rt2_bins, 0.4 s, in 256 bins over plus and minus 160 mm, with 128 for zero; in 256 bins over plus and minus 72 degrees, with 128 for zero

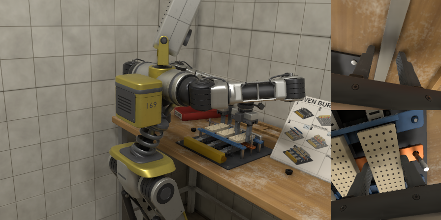R 388 -139 69, 0 0 -100, 0 -100 0, 49. L 566 113 7, 0 0 -100, 100 -1 0, 39. Base. Camera -728 -1010 602, 59 75 -29, 79 -61 3

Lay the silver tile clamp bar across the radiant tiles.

0 128 128 128 128 128 128 164 128 128 129 128 128 128 254 128 128 128
